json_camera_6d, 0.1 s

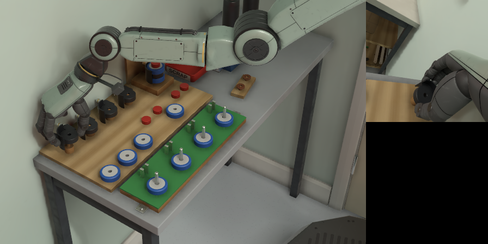R -287 30 1514, -3 72 69, -91 27 -32, 43, tips 20 25 148, 30 88 149, 8 87 150, -13 49 75. Base. Camera 1071, 0 -77 -64
{"arm": {"position": [-0.287, 0.030, 1.514], "rotation": [0.420, 0.639, -0.645, -0.907, 0.270, -0.323], "gripper": 0.043, "thumb": [0.020, 0.025, 0.148], "index": [0.030, 0.088, 0.149], "middle": [0.008, 0.087, 0.150], "ring": [-0.013, 0.049, 0.075]}, "base": [0.000, 0.000, 0.000]}

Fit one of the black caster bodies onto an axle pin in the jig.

{"arm": {"position": [-0.264, 0.031, 1.498], "rotation": [0.419, 0.638, -0.646, -0.907, 0.272, -0.320], "gripper": 0.028, "thumb": [0.021, 0.043, 0.144], "index": [0.029, 0.079, 0.148], "middle": [0.008, 0.076, 0.147], "ring": [-0.013, 0.049, 0.072]}, "base": [0.000, 0.000, 0.001]}
